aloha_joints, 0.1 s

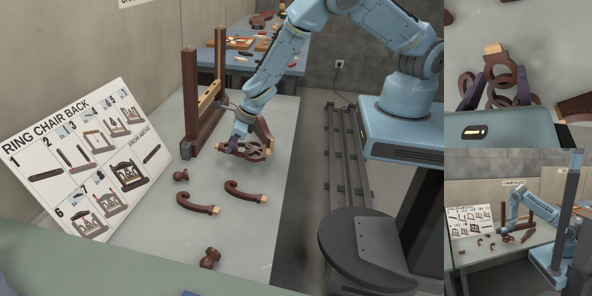R joints -42 57 -26 109 -60 -21 -83, 578 212 66, 39 12 -91, 14 -99 -7, 55. Torso joints 514. Base. Camera 386 1045 573, 22 -82 -53, -96 -27 1
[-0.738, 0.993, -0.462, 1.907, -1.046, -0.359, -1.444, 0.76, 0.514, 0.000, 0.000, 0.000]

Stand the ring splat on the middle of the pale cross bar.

[-0.725, 0.959, -0.575, 1.978, -0.806, -0.618, -1.624, 0.63, 0.514, 0.000, 0.000, 0.000]
